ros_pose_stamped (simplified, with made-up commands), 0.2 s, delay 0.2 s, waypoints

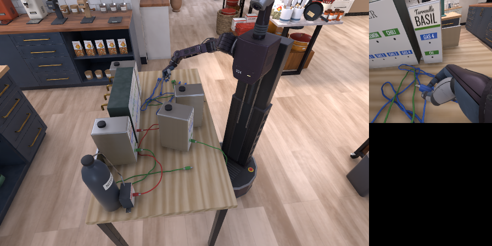R 185 -568 978, 49 54 -68, 56 -80 -22, 3, tips 16 29 104, 13 51 105, 6 38 52, -8 36 47, -18 35 43. Base. Camera 1029 423 1830, -51 -49 -71, -69 72 0
pose: {position: {x: 0.1849, y: -0.5675, z: 0.9783}, orientation: {x: -0.887, y: -0.236, z: -0.335, w: 0.214}}
gripper: {position: 0.0031}
thumb: {thumb_x: 0.0158, thumb_y: 0.0287, thumb_z: 0.1041}
index: {index_x: 0.0130, index_y: 0.0511, index_z: 0.1053}
middle: {middle_x: 0.0056, middle_y: 0.0378, middle_z: 0.0521}
ring: {ring_x: -0.0083, ring_y: 0.0361, ring_z: 0.0470}
little: {little_x: -0.0182, little_y: 0.0346, little_z: 0.0431}
base: {forward: 0.0000, left: 0.0000, turn_left: 0.000}

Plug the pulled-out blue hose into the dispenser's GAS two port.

pose: {position: {x: 0.2536, y: -0.5368, z: 0.9994}, orientation: {x: -0.912, y: -0.091, z: -0.276, w: 0.290}}
gripper: {position: 0.0000}
thumb: {thumb_x: 0.0189, thumb_y: 0.0579, thumb_z: 0.0891}
index: {index_x: 0.0192, index_y: 0.0221, index_z: 0.0895}
middle: {middle_x: 0.0056, middle_y: 0.0379, middle_z: 0.0521}
ring: {ring_x: -0.0085, ring_y: 0.0355, ring_z: 0.0465}
little: {little_x: -0.0177, little_y: 0.0336, little_z: 0.0441}
base: {forward: 0.0004, left: 0.0006, turn_left: 0.000}
